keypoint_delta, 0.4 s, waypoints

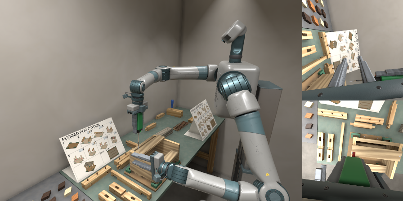R -73 476 920, 0 100 0, 60 0 80, 42. L -79 563 764, -81 11 57, -8 -99 7, 34. Base. Camera 823, 0 31 95, 100 -1 0

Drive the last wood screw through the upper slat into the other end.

R502509501504499508491499492 L500500501500499499500499500 B500499500
